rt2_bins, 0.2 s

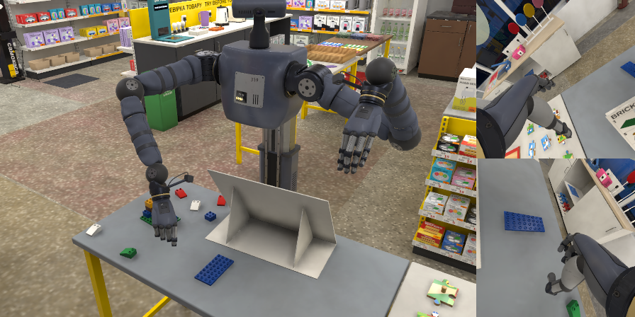R 541 -31 74, 0 0 -100, 62 78 0, 33, tips 15 14 110, 15 80 110, 6 43 74, -10 40 66, -21 39 60. L 381 476 444, 0 0 -100, -100 0 0, 96, tips 15 12 123, 21 -106 124, 4 -106 125, -13 -107 122, -28 -104 102. Base. Camera 1286 760 907, -73 -51 -45, -56 83 -2

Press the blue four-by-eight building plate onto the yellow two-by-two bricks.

0 125 159 123 128 128 156 166 128 128 128 128 128 128 128 128 128 128 128 128 128 128 128 128 128 128 128 128 128 0 128 128 128 128 128 128 128 128 128 128 128 128 128 128 128 128 128 128
